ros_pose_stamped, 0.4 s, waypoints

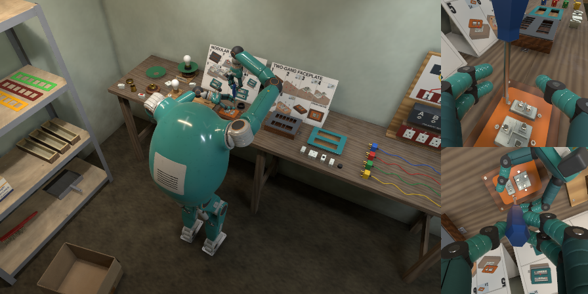R 499 26 1042, 1 3 -100, 35 94 3, 14, tips 0 -15 145, 12 17 146, -12 14 145. L 492 31 915, 37 -87 -33, -92 -39 -1, 50, tips 0 34 145, 12 -33 147, -12 -33 147. Base. Camera -874 -666 2171, 59 34 -73, 50 -87 0
right_pose: {position: {x: 0.4986, y: 0.0264, z: 1.0417}, orientation: {x: 0.176, y: 0.984, z: 0.017, w: 0.002}}
right_gripper: {position: 0.0137}
right_thumb: {thumb_x: 0.0000, thumb_y: -0.0150, thumb_z: 0.1454}
right_index: {index_x: 0.0115, index_y: 0.0172, index_z: 0.1461}
right_middle: {middle_x: -0.0115, middle_y: 0.0144, middle_z: 0.1454}
left_pose: {position: {x: 0.4921, y: 0.0314, z: 0.9147}, orientation: {x: 0.679, y: -0.453, z: 0.484, w: 0.315}}
left_gripper: {position: 0.0498}
left_thumb: {thumb_x: 0.0000, thumb_y: 0.0336, thumb_z: 0.1454}
left_index: {index_x: 0.0115, index_y: -0.0331, index_z: 0.1466}
left_middle: {middle_x: -0.0115, middle_y: -0.0335, middle_z: 0.1469}
base: {forward: 0.0000, left: 0.0000, turn_left: 0.000}

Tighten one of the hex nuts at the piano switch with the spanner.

right_pose: {position: {x: 0.5004, y: 0.0259, z: 1.0424}, orientation: {x: -0.274, y: 0.961, z: 0.016, w: 0.002}}
right_gripper: {position: 0.0004}
right_thumb: {thumb_x: 0.0000, thumb_y: -0.0043, thumb_z: 0.1414}
right_index: {index_x: 0.0115, index_y: 0.0047, index_z: 0.1419}
right_middle: {middle_x: -0.0115, middle_y: 0.0086, middle_z: 0.1431}
left_pose: {position: {x: 0.4919, y: 0.0313, z: 0.9145}, orientation: {x: 0.679, y: -0.453, z: 0.484, w: 0.315}}
left_gripper: {position: 0.0504}
left_thumb: {thumb_x: 0.0000, thumb_y: 0.0339, thumb_z: 0.1454}
left_index: {index_x: 0.0115, index_y: -0.0335, index_z: 0.1459}
left_middle: {middle_x: -0.0115, middle_y: -0.0336, middle_z: 0.1472}
base: {forward: -0.0001, left: -0.0002, turn_left: 0.000}
